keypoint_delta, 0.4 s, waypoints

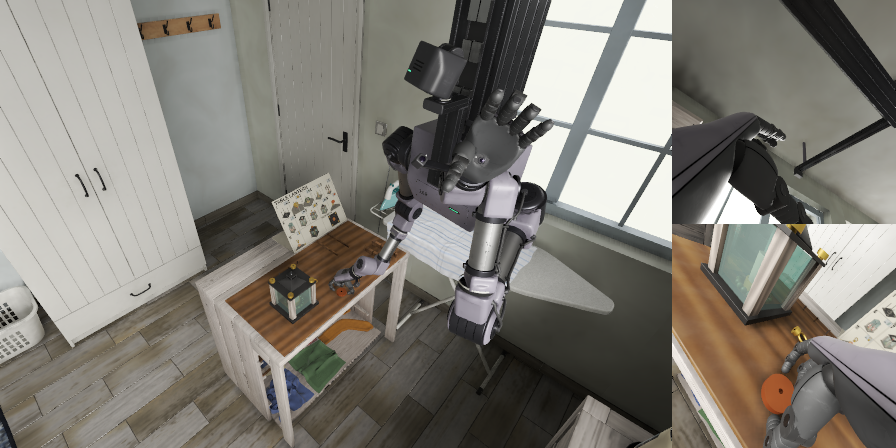R 31 1305 1186, 0 100 0, -92 0 39, 37, tips 16 11 115, 24 82 116, 5 44 74, -11 40 66, -27 38 59. L 171 195 416, -43 -25 -87, -40 92 -7, 96, tips 15 12 123, 26 -105 124, 5 -106 125, -16 -106 122, -40 -102 103. Base. Camera 1322, 0 61 79, 100 0 0

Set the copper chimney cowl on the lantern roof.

R500505500492500504509500497t500507494i500492494m500500500r500500499l500500500 L500500500
